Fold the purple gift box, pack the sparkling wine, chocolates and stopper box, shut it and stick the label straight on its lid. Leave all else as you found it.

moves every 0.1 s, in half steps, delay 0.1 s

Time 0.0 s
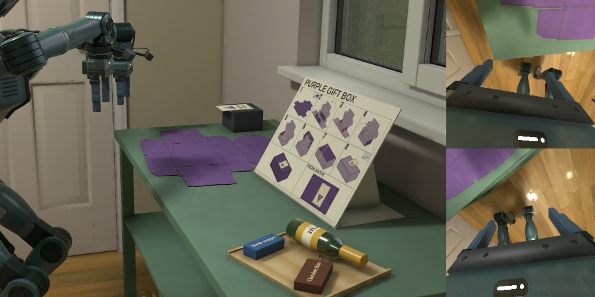C516 R415595681499600500498500400110e387550611 L415610771500600500498500400110e372567833

hold
R500496500 L500496500
R500484500e500484500 L500484500e500484500
R500470500e500468500 L500470500e500468500
R500458500e500458500 L500458500e500458500
R500448500e500454502 L500448500e500456498
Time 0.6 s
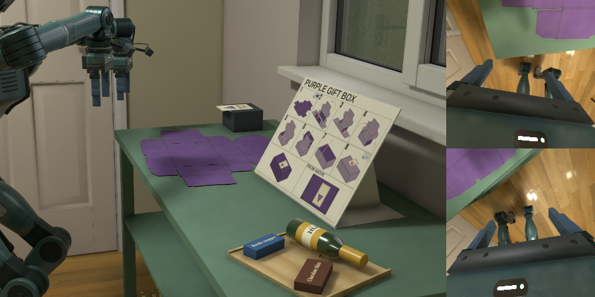C516 R415589680499600500498500400110e387545611 L415604771500600500498500400110e372561833

R500448500e500454502 L500448500e502456498
R500456500e500458500 L500456500e500456500
R500460500e500460500 L500460500e500458500
R500462500e500462500 L500462500e500462500
R500462500e500462500 L500464500e500462500
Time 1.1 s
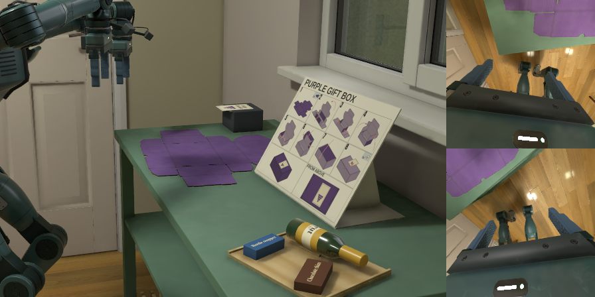C516 R414576681499600500498500400110e386533611 L415592771500600500498500400110e372550833

R500462500e500460500 L500462500e500462500
R500460500e500460500 L500460500e500460500
R500462500e500462500 L500462500e500460500
R500466500e500464500 L500466500e500462500
R500476500e502468498 L500476500e500468502
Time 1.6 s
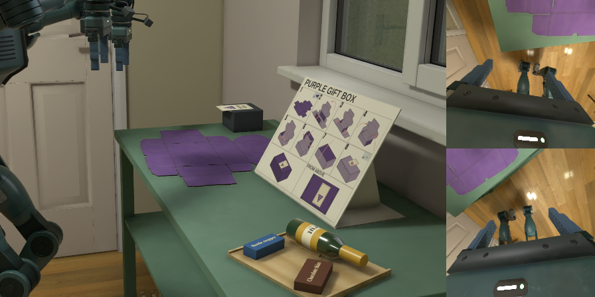C516 R414566681499600500498500400110e386523611 L415582771500600500498500400110e372539833

Re502482498 Le498482502
hold
L500500500
hold
hold
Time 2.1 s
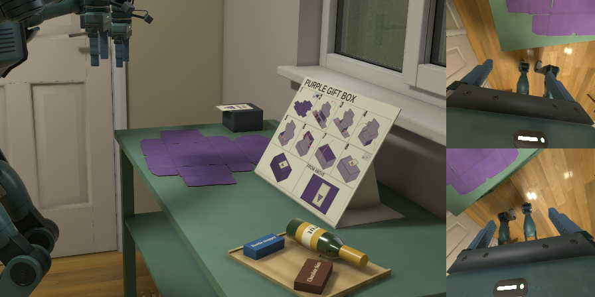C516 R415565681499600500498500400110e387520611 L415580771500600500498500400110e372537833

B501500501
B508496507
B520491517
B534485530
B545481539
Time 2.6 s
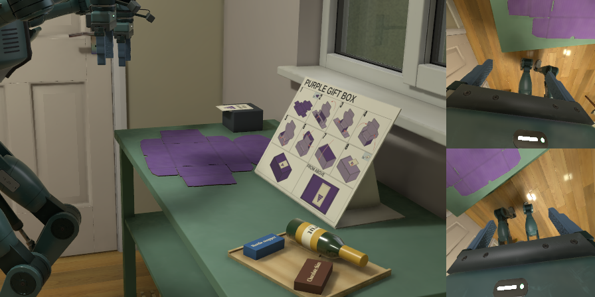C516 R423565682500600500503500400110e399520611 L420580773500600500503500400110e374537832

B552478545
B553477546
B550479543
B542482537
B531487528
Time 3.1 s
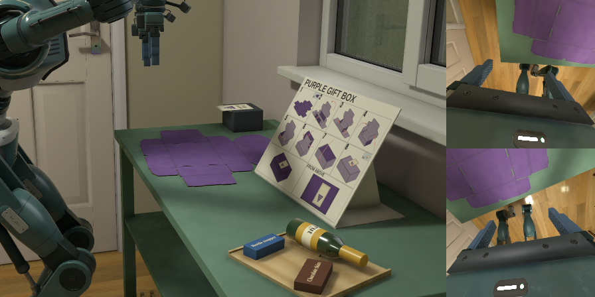C516 R455565689499600500519500402110e442520615 L436580778500600500519500402110e381537829

B516493515
hold
hold
hold
hold
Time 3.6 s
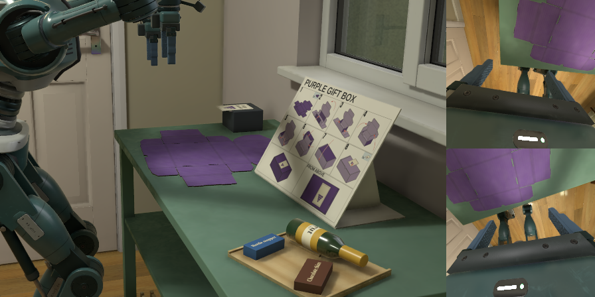C516 R458565691499600500522500402110e448520617 L438580779500600500521500402110e382537829

hold
hold
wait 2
R497502505503502503500
R489502512506506508500
R480504520511512513500
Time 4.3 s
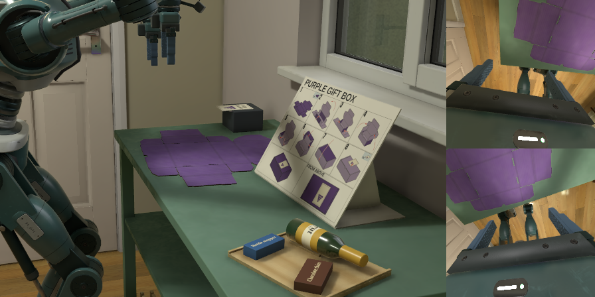C516 R458565692497600503520503402110e448521617 L438580779500600500521500402110e382537829

R474504528516516517500e501506496
R468502535521522524500e500508494
R460498543523528531500e502512494
R456494550525532538500e502516492
R452482556528538544500e502518492
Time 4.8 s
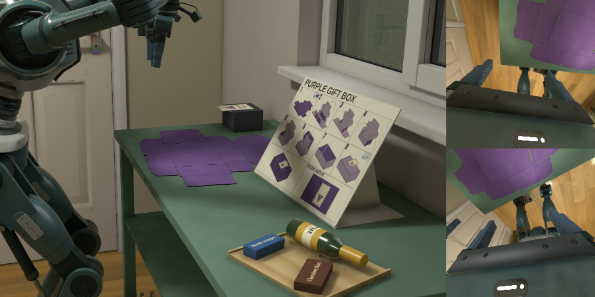C516 R448565702475594524494523403110e449524615 L438580779500600500521500402110e382537829

R453470562530546553500e503524490
R458458566527550563500e503524490
R466444568527554571500e501526488
R478430567524560581500e500528485
R495418565519562592500e500528485
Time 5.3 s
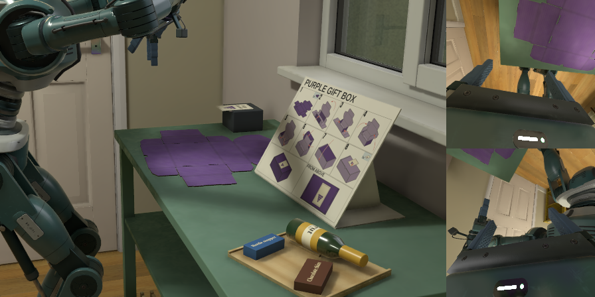C516 R438552720449559563435522427110e449530612 L438580779500600500521500402110e382537829

R520410559517564602500e501530490
R547408549515564609500e499534487
R575412538512564619500e496534482
R601426524510560627500e496532484
R626448510508558634500e494536482
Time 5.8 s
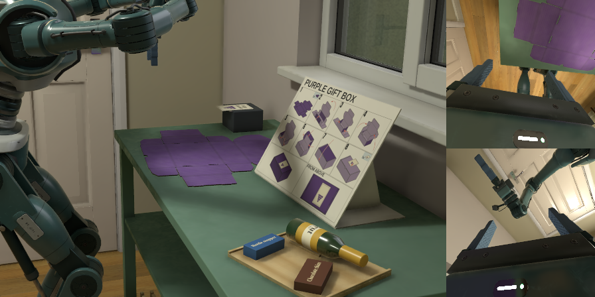C516 R453529732467500594424441473110e448538609 L438580779500600500521500402110e382537829

R646476497509558641500e494534484
R658508481510556643500
R661542470511556641500
R655574460512556635500
R643602452510556629500
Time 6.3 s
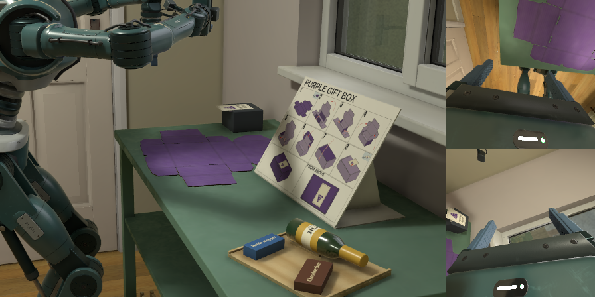C516 R494534726532490594530407480110e447546606 L438580779500600500521500402110e382537829

R622622445508556620500
R596634442506558613500
R568644439503558608500
R543646439498556601500
R522640440495554592500
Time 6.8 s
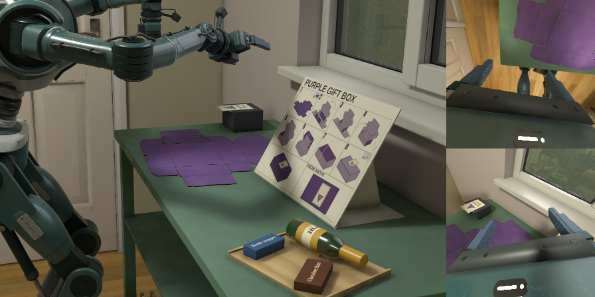C516 R518571711561541568579474444110e448552608 L438580779500600500521500402110e382537829

R504630445491550582500
R492614452487546573500
R482598458481540563500
R476584465479536557500e513518537
R470570472481530549500
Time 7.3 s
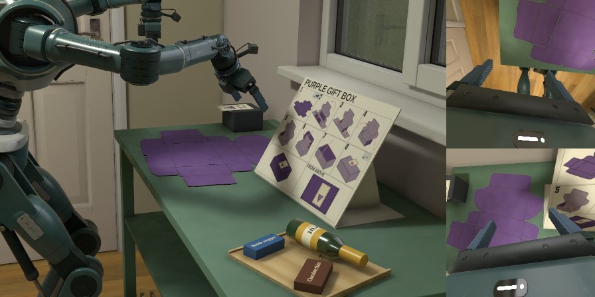C516 R515600699540584537554511416110e451556616 L438580779500600500521500402110e382537829

R465560474480526544500
R464548478481524541500
R463538482482520537500e510510534
R465530485484516531500e507514529
R468522488487514528500e504512524
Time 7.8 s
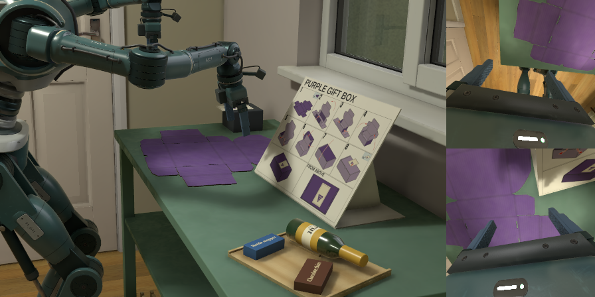C516 R505613693512598516531512406110e454559624 L438580779500600500521500402110e382537829

R473514491490510522500e503510519
R479512493492508516500
R485508496493506513500
R490504497
hold
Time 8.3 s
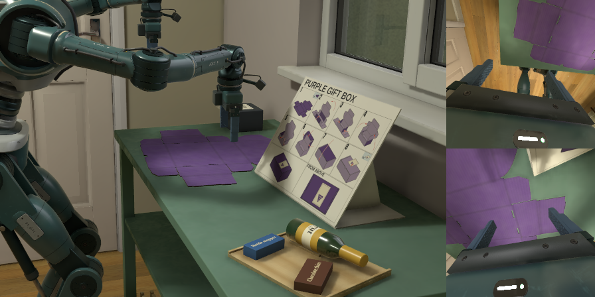C516 R500616692498600509523509403110e455561628 L438580779500600500521500402110e382537829

hold
hold
R503508497499500502491 L515514498500500500494
R505516495499500502481 L534530496498500499482
R507522496 L553550493
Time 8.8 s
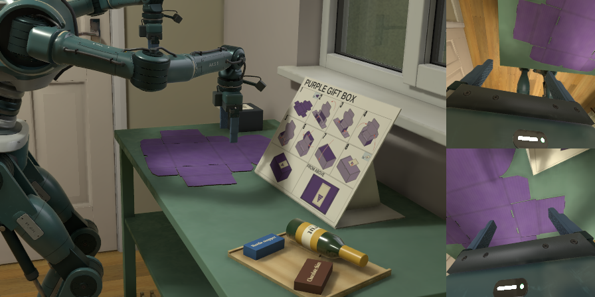C516 R501617691498600509523509403100e454562628 L442583779500600499521499402100e384538828

R507522496500500500481 L565562490496500499479
R508522494 L573566490496500499500
R508522494500500500489 L575566491496498499484
R508522494 L575568491
R507522496500500500488 L575570491497500497484
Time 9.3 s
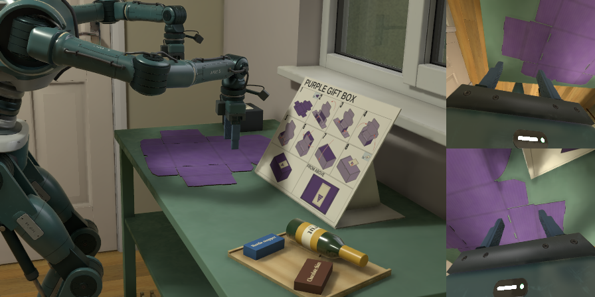C516 R503623690497600509522509403071e454564629 L461601776500600496522496403067e398545821

R505522495 L575568491497500497500e551526462
R506522493500500500488 L575568491497500497485e550524457
R506522493 L571568490497500497500
R507522496501500498489 L566572492497500497490
R507522496 L552572499
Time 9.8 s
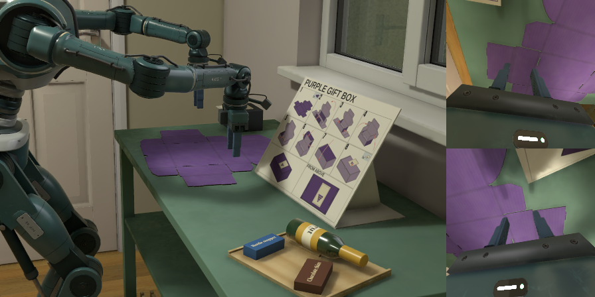C516 R504629688498600509522509403042e454566630 L480619773501600492522492403036e411553810

R508520494498500499490 L539572502499500498496
R508520494 L526564505
R505518495500500500500 L515552506
R503512497 L505528503
hold
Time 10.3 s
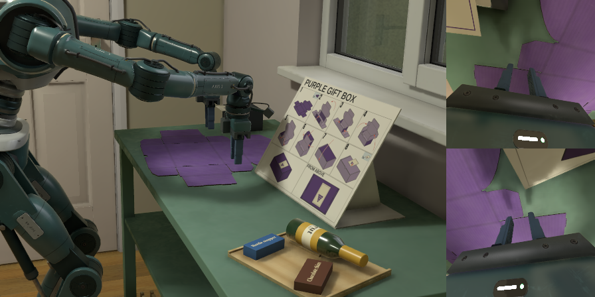C516 R506634687498600508522508403032e453568631 L486634774502600491522491403032e415561803

L499500502
hold
R499502502 L500502500
R501512504 L501510496
R500522508 L504522493
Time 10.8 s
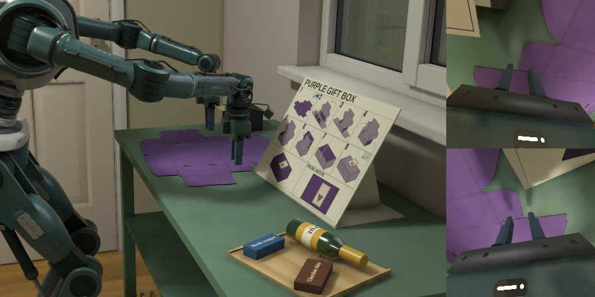C516 R506635687498600508522508403032e453569632 L486635774502600491522491403032e415562803

R499528510 L504526493501498502500
R499526510 L502526494
R501522504 L501520496500500500500
R500516500 L501514498
R500510500 L500508500
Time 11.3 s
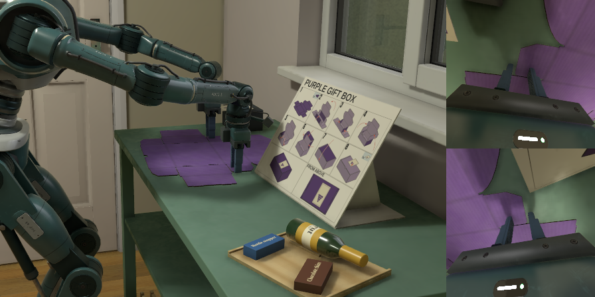C516 R506641689498600508522508403032e453571635 L486641772502600492523492403032e416565800

hold
hold
R499506504 L501506496
R498506508 L502506492
R496504514 L504504486
R496504515 L504502486
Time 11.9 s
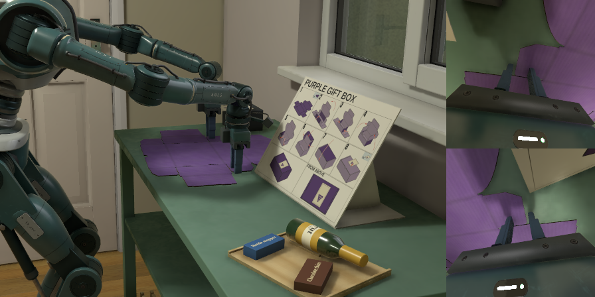C516 R506641690498600508522508403031e453571636 L487641772502600492523492403031e417565799

R497498510 L503498490e502494501
R498492506 L500490492e505488503
R498482508 L500482492
R497474510e505482497 L503474490
R496470514 L504470486
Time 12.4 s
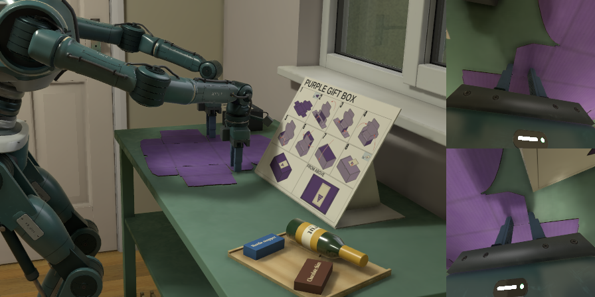C516 R506639691498600507522508403033e453570635 L487639771501600493523492403032e418562800

R497466518502498501497 L505466483498500499497
R494464523506498502500 L506464477496500499500
R491462533508498502496 L508462469492500498496
R489466541512500503500 L511466459488502497500
R489472549515500504496 L510474453485502496497
